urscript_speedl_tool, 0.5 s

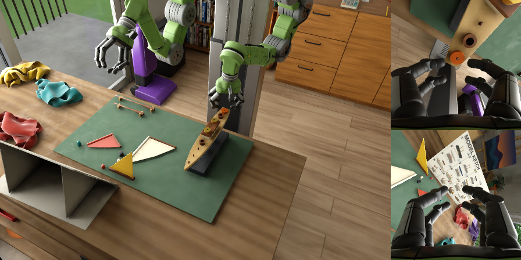R -296 587 925, -38 60 -71, -64 -72 -27, 26, tips 19 -21 146, 18 20 146, -18 20 146, -18 -20 146. L 126 804 989, -4 99 11, -100 -3 -5, 37, tips 19 27 131, 18 -26 131, -18 -26 131, -18 26 131. Base. Camera 935, 1 69 72, 100 -1 0

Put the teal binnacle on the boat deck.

speedl(in_tool([-0.126, -0.048, 0.188, 0.47, -0.23, -0.92]), a=5) # right
rq_move(202) # right
set_thumb([0.000, -0.006, 0.003]) # right
set_index([0.000, 0.013, 0.004]) # right
set_middle([0.000, 0.015, 0.004]) # right
set_ring([0.000, -0.015, 0.004]) # right
speedl(in_tool([0.116, -0.003, -0.047, -0.25, 0.13, -0.81]), a=5) # left
rq_move(181) # left
set_thumb([0.000, 0.000, 0.000]) # left
set_index([0.000, 0.000, 0.000]) # left
set_middle([0.000, 0.000, 0.000]) # left
set_ring([0.000, 0.000, 0.000]) # left
set_base([0.000, 0.000, 0.000])
